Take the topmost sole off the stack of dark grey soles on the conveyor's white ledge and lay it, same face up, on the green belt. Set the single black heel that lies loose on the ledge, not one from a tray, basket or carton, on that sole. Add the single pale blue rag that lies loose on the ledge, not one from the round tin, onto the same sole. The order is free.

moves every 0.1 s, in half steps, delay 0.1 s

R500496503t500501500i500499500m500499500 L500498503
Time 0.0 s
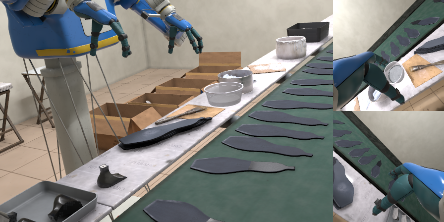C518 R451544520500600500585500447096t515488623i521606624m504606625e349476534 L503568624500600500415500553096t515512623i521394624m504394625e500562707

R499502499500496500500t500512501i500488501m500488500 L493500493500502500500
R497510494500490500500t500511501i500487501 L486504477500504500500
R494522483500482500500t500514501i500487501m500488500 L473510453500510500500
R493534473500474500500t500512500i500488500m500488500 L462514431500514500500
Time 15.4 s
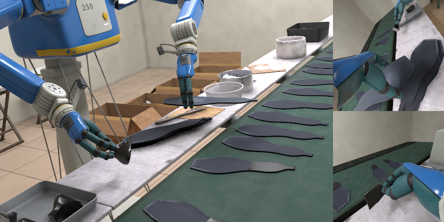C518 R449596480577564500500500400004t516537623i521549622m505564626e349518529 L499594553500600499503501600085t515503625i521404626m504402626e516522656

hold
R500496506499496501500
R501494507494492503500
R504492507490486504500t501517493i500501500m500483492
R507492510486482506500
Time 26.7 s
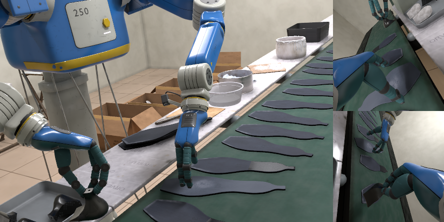C518 R446591420520593470597485518005t516536624i521549622m504562625e347527470 L495609467500600499526501597096t515511623i521399626m504395625e524530565

Rt497515494 L514410548500490500500t500484501i500509499m500513500
L525432579500480500500t500485501i500508499m500513500
L535460606501474501500t500488500i500506499m500513500
R503494506 L538478617501472501500t500488500i500508499m500512500
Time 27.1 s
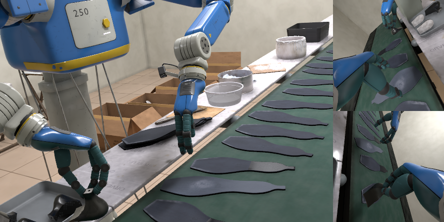C518 R446591420520593470597485518005t516535624i521549622m504562625e347527470 L497592474501600499520501598077t515498624i521408626m504405625e533520572

R513496513 L540490622501472501500t500487500i500512500m500512500
R528496523499502501500 L540492622500472500500t500494500i500511500m500512500
R551498537 L540492622500472500500t500496500i500505500m500505500e528496610
R571496548497502503500 L540492622500472500500t500498500i500505500m500504500e521490612
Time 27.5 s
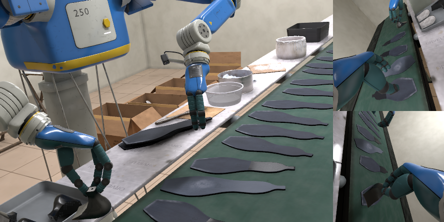C518 R448591421519593470597486517005t516535624i521549622m504562625e347527469 L504589496500600499502501600052t515486624i521418625m504419625e542520593

R586498561499502504500 L538492620501472501500t500497500
R596498565497504506500 L540492619501472501500t500495500i500505500m500503500
R600498569 L540492622501472501500t500499500i500502500m500501500
R599498568497504503500 L540492622501472499500t500493499i500506499m500503500
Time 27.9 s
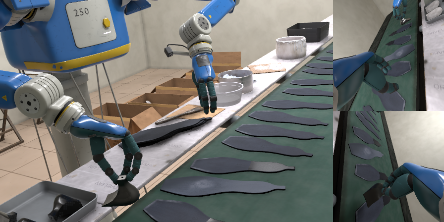C518 R463591431516593468598488516005t516535624i521549622m504562625e356530466 L512588518500600499483501599045t515483625i521423625m504423625e546518615

R599498568497504503500 L540492622501472499500t500501500i500499500m500499500
R599498568496504504500 L538492620500472500500m500499500e477454610
R599498568496504504500t497518493i499498499m501484492 L538492620501472501500e470446609
R599498568496504504500t497516494i499499500m501485493 L540492619501472501500i500499500e463436602
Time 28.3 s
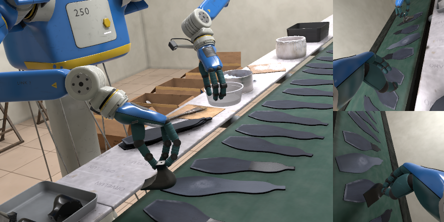C518 R482591443513593466599491514005t516535624i521549622m504562625e371540465 L520587541501600499465501594042t515481624i521425625m504424625e543512638

R599498568497502503500 L540492619501470501500
R598498566497502503500t498518493i500498499m501484492 L538492617500472500500
R575498552497502503500t498520492i500497498m501483492 L530494598501478499500
R551498537t499523491i500495498 L521496572501484499500
